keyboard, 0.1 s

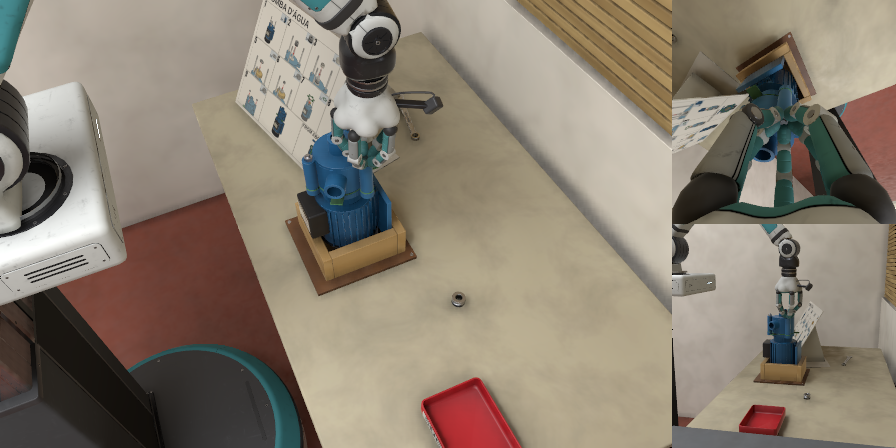R -8 694 689, -5 100 5, -87 -2 -49, 10, tips 0 -13 147, 12 -4 147, 8 10 147, -8 11 147, -13 -4 147. Base. Camera 973, -6 78 62, 100 8 0

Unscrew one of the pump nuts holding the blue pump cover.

> i1 q10 x1
